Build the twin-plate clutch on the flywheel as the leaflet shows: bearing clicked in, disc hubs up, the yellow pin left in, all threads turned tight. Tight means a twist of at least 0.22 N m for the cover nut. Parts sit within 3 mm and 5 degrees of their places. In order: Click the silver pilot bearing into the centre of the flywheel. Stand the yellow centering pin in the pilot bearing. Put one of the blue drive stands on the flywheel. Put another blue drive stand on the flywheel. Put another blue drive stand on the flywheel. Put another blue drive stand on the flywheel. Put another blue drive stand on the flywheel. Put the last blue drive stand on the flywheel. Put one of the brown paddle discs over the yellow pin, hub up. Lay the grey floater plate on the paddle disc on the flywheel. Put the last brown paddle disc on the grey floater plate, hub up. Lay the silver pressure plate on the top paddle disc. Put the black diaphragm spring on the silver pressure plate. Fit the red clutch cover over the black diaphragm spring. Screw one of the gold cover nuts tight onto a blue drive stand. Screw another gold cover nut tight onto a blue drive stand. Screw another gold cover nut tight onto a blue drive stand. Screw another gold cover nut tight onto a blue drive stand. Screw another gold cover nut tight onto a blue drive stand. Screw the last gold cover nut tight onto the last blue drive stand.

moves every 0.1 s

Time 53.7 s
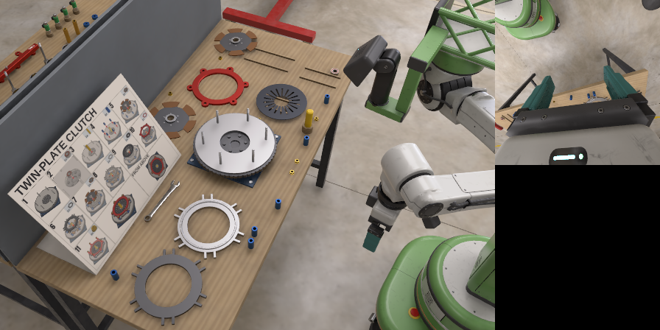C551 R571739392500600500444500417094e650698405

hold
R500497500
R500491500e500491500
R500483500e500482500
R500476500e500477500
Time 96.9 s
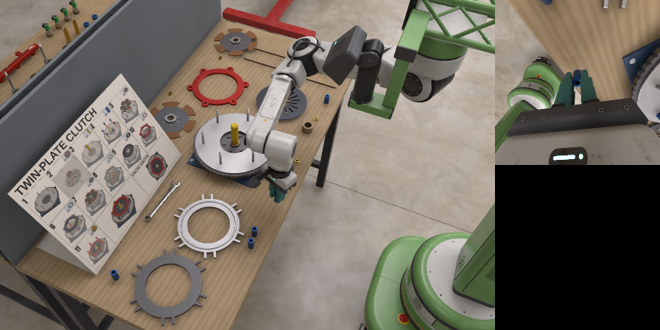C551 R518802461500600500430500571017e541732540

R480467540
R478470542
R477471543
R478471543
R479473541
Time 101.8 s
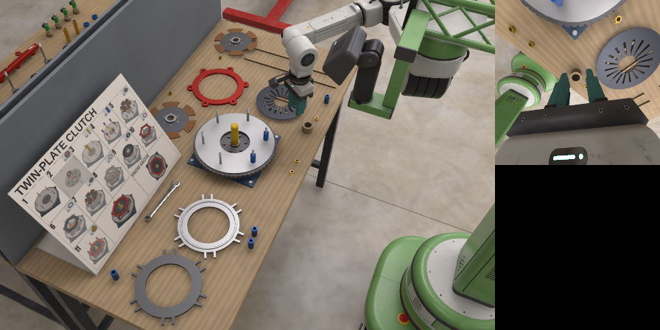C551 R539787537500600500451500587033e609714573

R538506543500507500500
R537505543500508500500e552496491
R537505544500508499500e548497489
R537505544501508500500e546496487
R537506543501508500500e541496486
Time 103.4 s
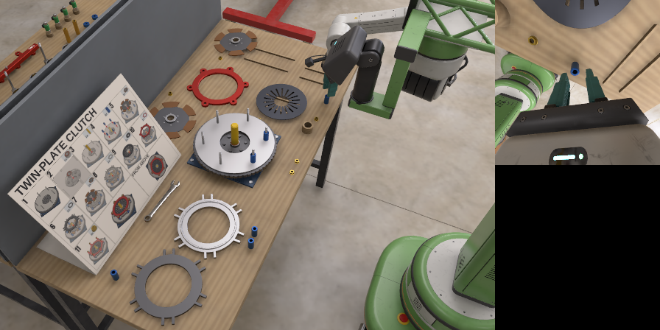C551 R570803573500600500473500596033e648717562

R497517496
R498517498
R500513499
R500509499
hold
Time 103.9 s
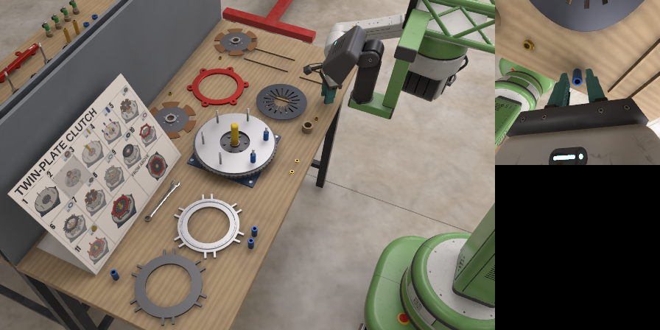C551 R570810572500600500473500596033e646721562

hold
hold
R500500500500500500467
hold
hold
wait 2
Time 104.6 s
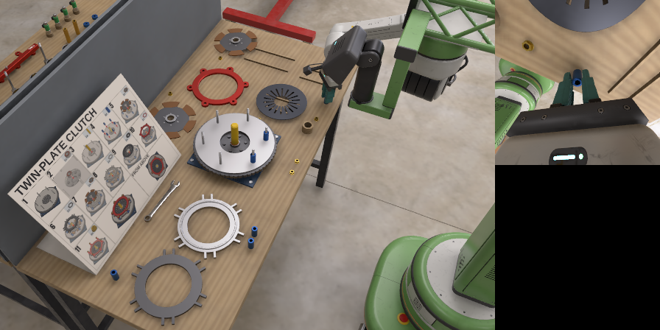C551 R570810572500600500473500596018e646722562

hold
hold
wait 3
R498488499
R493477497
R478472490
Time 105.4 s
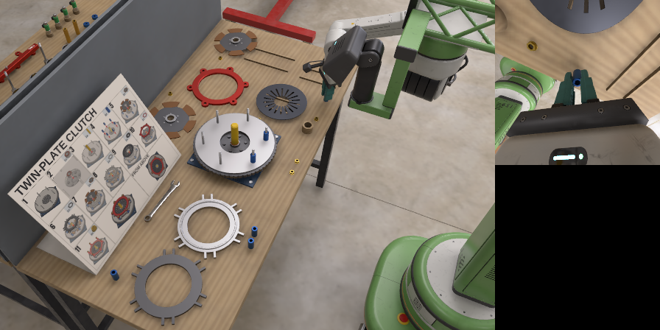C551 R568806572500600500473500596017e646719563

R464475482e470494514
R454478478e462500515
R451481477e456502514
R451483477e452499513
R451484477
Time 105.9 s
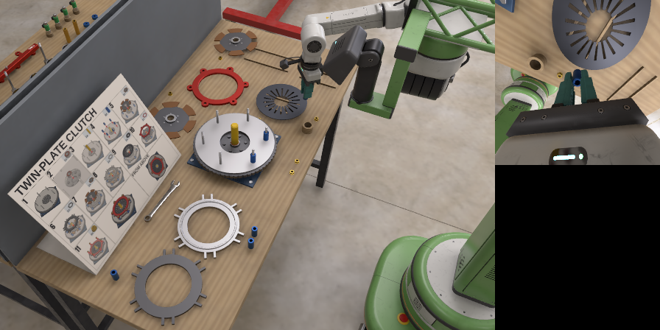C551 R546795561500600500473500596017e626718570

R451483477
R451483477
R451483477
R451483477
R451483476
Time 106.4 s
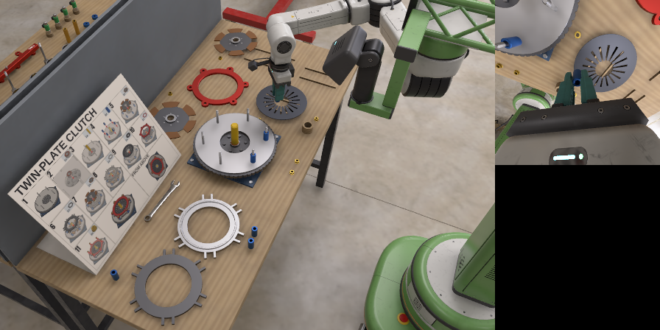C551 R520786549500600500473500596017e598715572

R452484477
R454485479
R460488481
R473497487
R486507493
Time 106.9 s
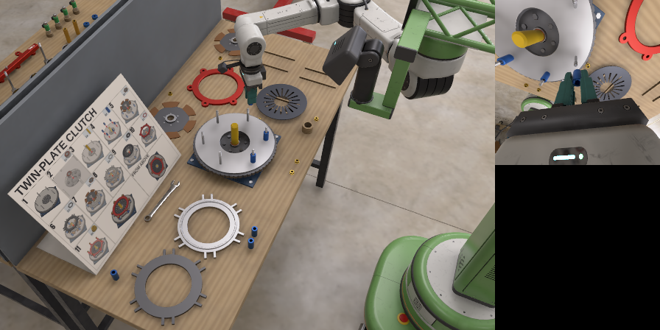C551 R498780539500600500473500596017e575712568

R495508498
hold
hold
hold
R501504500
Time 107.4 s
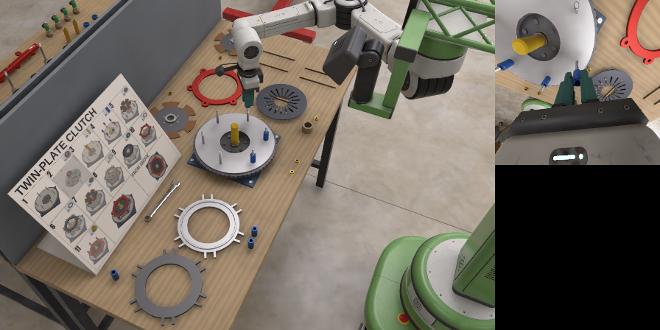C551 R497782539500600500473500596017e574713567

R501509499
R500513499
R500514500
R500520500
R500526500e500518496
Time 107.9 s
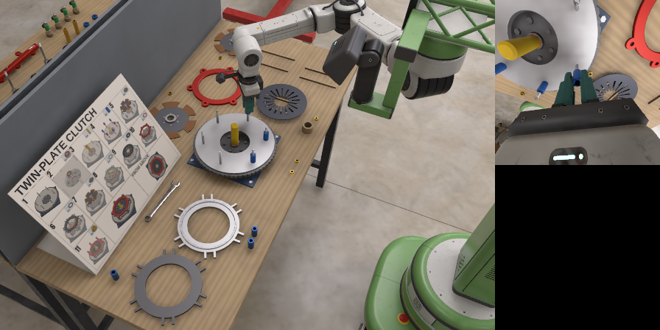C551 R497791539500600500473500596017e574717566

R500525500
R500519500
R500512500
R500508500
R500504500
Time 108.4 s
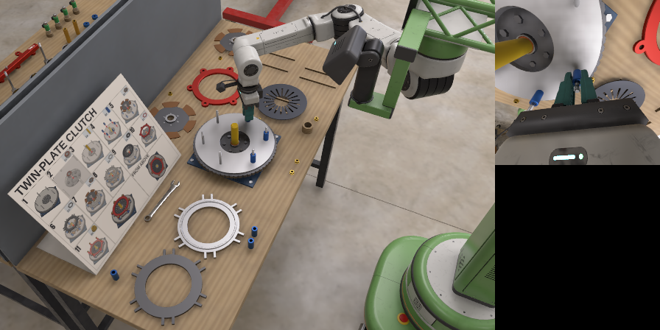C551 R497799539500600500473500596017e573723565

hold
hold
R500500500500500500513
hold
hold
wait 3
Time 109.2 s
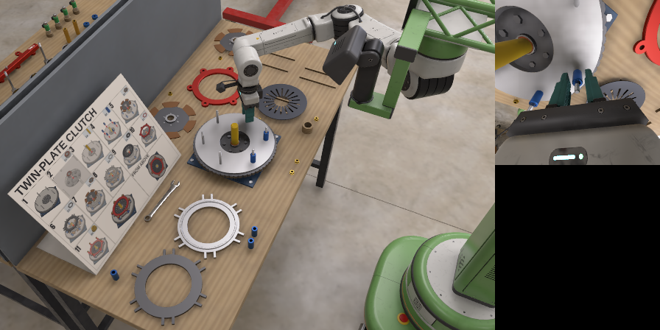C551 R497799539500600500473500596030e573723565

hold
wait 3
R501487500
R501474499
R500459497
R500453492499498500503
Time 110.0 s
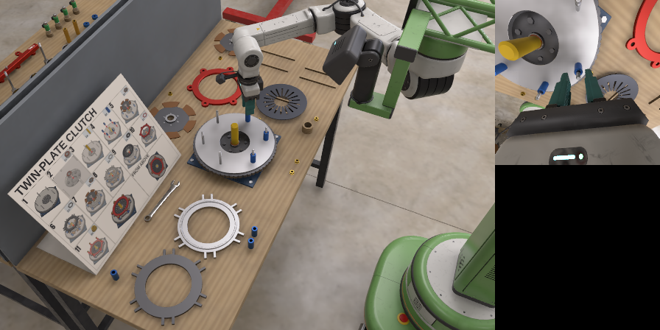C551 R497787538500600500473500596030e574718566

R500459476500495500500
R501474460500492500500
R501492449500489499500
R501505446500489499500
R501511444500488500500e473511485
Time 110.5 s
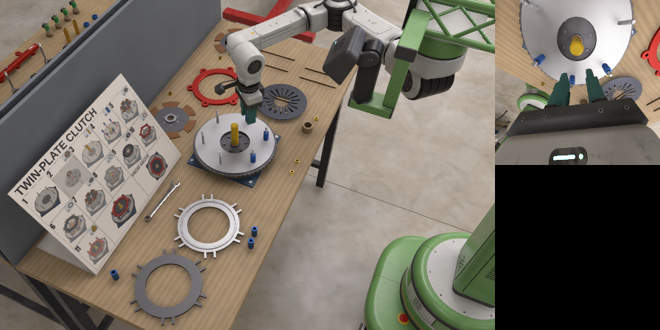C551 R497779515500600500457500590033e565712564

R501511444499488500500
R502511444499489500500
R501511444500489500500
R501511444500488500500
R501510444500488500500
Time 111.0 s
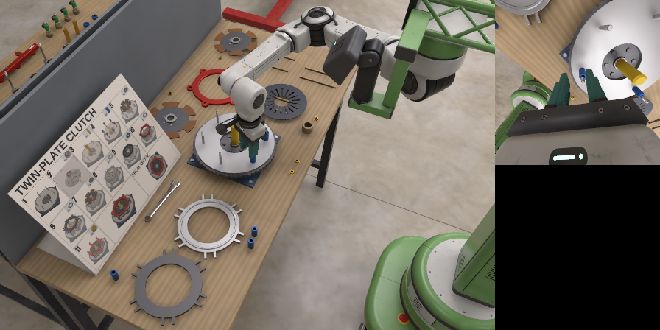C551 R498785486500600500439500579033e549717553

R502511445500489500500
R502511445500489500500
R501511444499488500500e470512463
R501510444499488500500e472513460
R501510445500488500500
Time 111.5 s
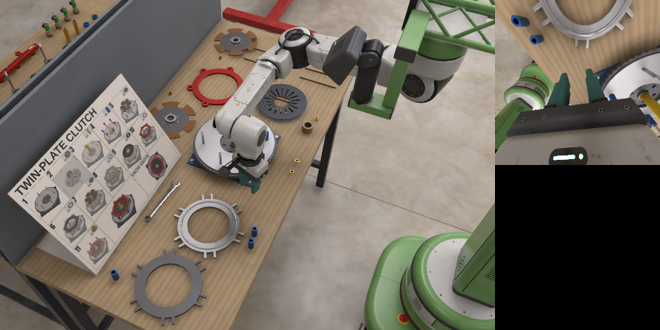C551 R499791457501600500424501565033e533722534

R501511445500488501500
R501511445500489501500
R501511445500489500500
R502510449499489500500
R502511457499491500500
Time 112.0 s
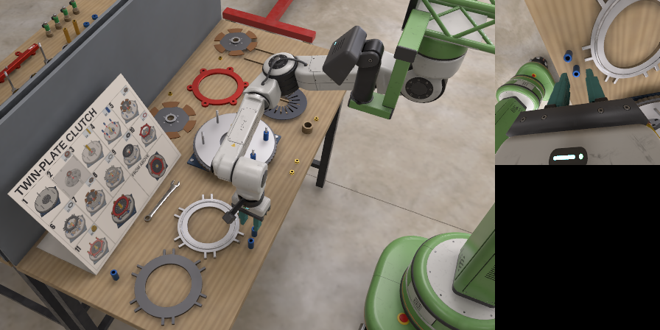C551 R499797429501600500412500548033e521725509

R500513473500494501500
R500514487500496501500
R500509497
hold
hold
hold
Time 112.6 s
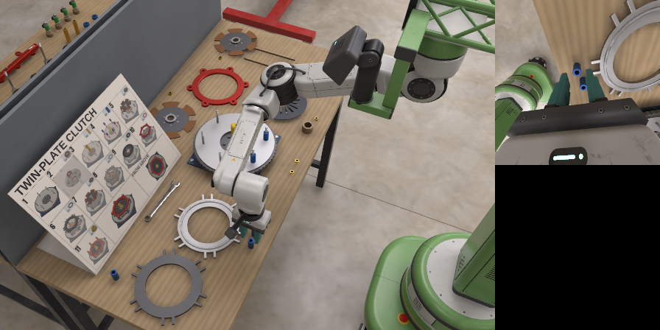C551 R499802424500600500410500543033e519728502

R500506499
R500513499
R500517499
R500516500
R501513500
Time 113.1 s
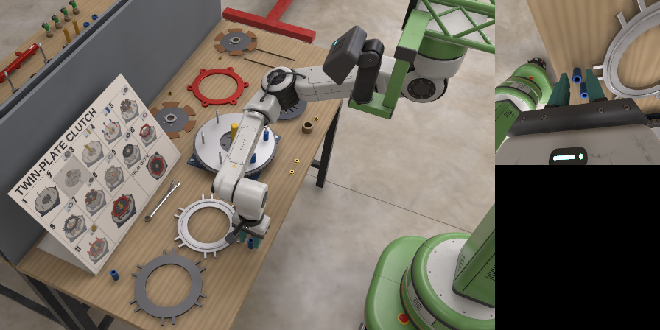C551 R499809423500600500410500544033e520731501

R500509500
R500504500
hold
R500500500
R500500500500500500467
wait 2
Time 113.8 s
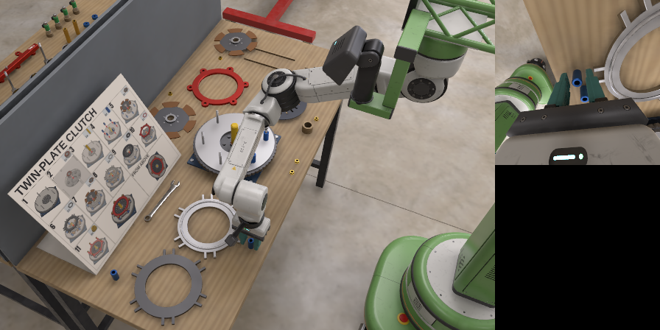C551 R499810423500600500410500543032e521732500

hold
hold
hold
hold
hold
R500488501
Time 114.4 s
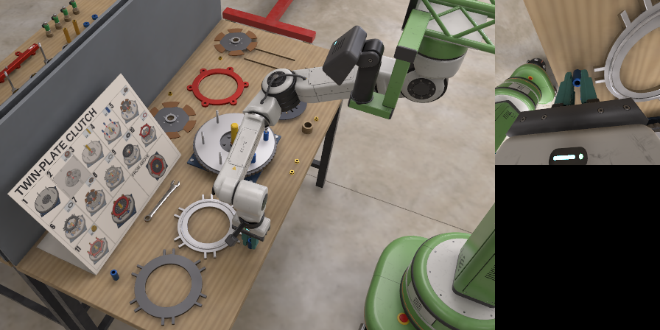C551 R499810423500600500410500543016e521732500

R499476503
R495465513e499485516
R492463524
R487468536
R485478544500500499500
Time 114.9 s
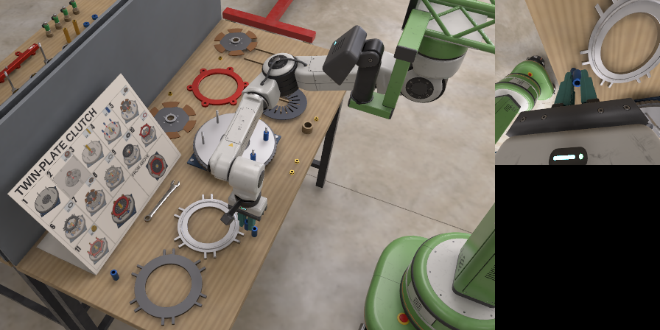C551 R496795432500600500410500543016e521724510

R483484549
R483486550
R482486549
R482486549
R482486550
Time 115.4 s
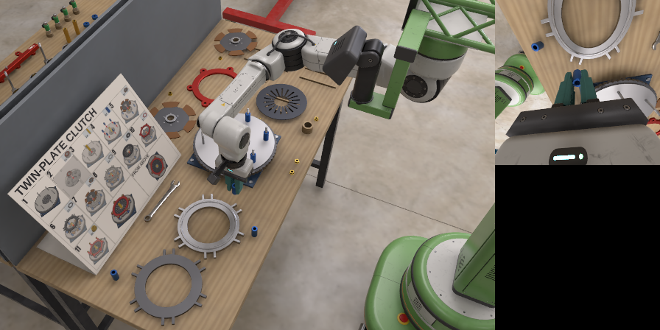C551 R487787458500600500410500543016e528718529

R483487550
R483487550
R483487549
R484488546
R486491540
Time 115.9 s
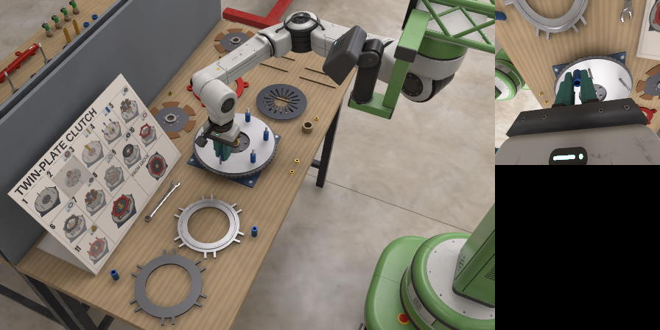C551 R478780484500600500410501543016e536713541

R491500526
R496508513
R499508504
hold
R500500500
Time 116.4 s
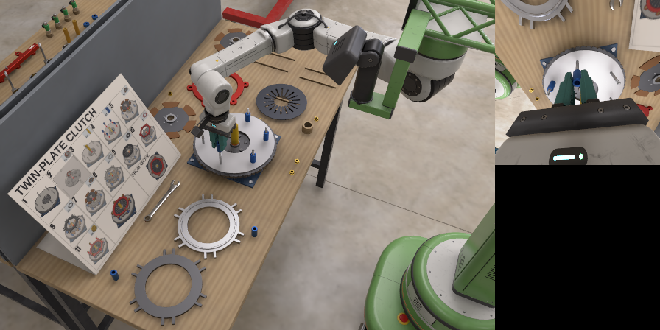C551 R475782491500600500410500543016e538713543

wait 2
R500504500
R501509500
R501512500
R500514500
R500521500e501515497
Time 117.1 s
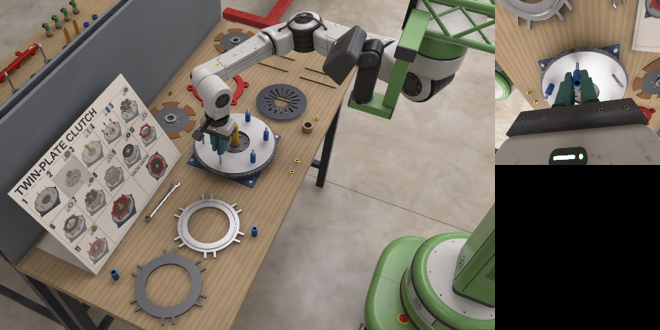C551 R475787491500600500410500543016e538716543

R500526500
R500524500
R500518500
R501513500
R500508500
